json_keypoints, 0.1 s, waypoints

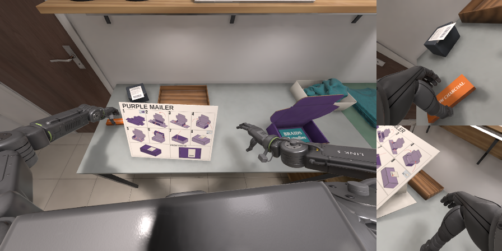R 356 -283 143, 22 22 -95, 95 17 26, 81, tips 13 -15 100, 18 93 101, 4 94 103, -11 95 100, -24 92 83. L 611 388 37, -1 0 -100, -100 3 1, 60, tips 12 -3 105, 17 -75 105, 3 -76 105, -10 -76 102, -23 -78 91. Base. Head -6 57. Camera 122 -7 661, 53 -5 -84, -10 -100 0
{"right": {"points": [329.9, -308.7, 256.8, 308.5, -291.2, 129.6, 404.3, -274.4, 155.6], "thumb": [13.1, -15.2, 100.5], "index": [17.5, 93.4, 101.1], "middle": [3.6, 93.9, 102.8], "ring": [-10.8, 94.9, 100.0], "little": [-23.9, 91.7, 82.5]}, "left": {"points": [611.6, 387.5, 157.0, 571.0, 389.0, 37.2, 650.7, 386.3, 36.8], "thumb": [12.2, -3.2, 104.8], "index": [17.4, -75.4, 105.3], "middle": [3.3, -75.6, 105.1], "ring": [-10.5, -76.1, 101.9], "little": [-22.8, -77.8, 90.7]}, "base": [0.0, 0.0, 0.000], "head": [-0.098, 1.002]}

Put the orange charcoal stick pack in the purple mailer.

{"right": {"points": [329.3, -308.8, 256.5, 308.4, -290.9, 129.4, 404.1, -274.4, 155.8], "thumb": [13.0, -15.6, 100.3], "index": [17.5, 94.2, 100.9], "middle": [3.7, 94.1, 102.7], "ring": [-10.7, 94.1, 99.8], "little": [-23.4, 91.3, 83.4]}, "left": {"points": [610.3, 387.3, 135.3, 570.0, 388.9, 15.5, 649.4, 386.2, 15.1], "thumb": [12.4, -2.9, 104.4], "index": [17.4, -75.2, 105.4], "middle": [3.2, -74.9, 105.1], "ring": [-10.5, -75.9, 101.9], "little": [-22.8, -77.7, 91.0]}, "base": [0.0, 0.6, 0.000], "head": [-0.095, 0.998]}
